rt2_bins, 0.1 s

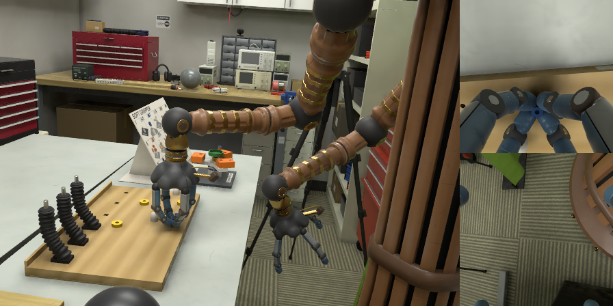R 361 17 620, 5 -52 -85, -13 84 -52, 195, tips 0 -110 179, 109 0 179, 0 109 179, -109 0 179. L 393 475 788, 0 0 -100, -100 -9 0, 8, tips 0 14 178, 13 0 178, 0 -14 178, -15 0 178. Base. Camera -601 907 1311, 82 -50 -28, -50 -86 7

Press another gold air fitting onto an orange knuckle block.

0 128 128 128 128 128 128 0 128 128 128 128 128 128 128 128 128 128 128 128 128 128 132 128 128 128 255 128 128 128 128 128 128 128 128 128 128 128 128 128 128 128
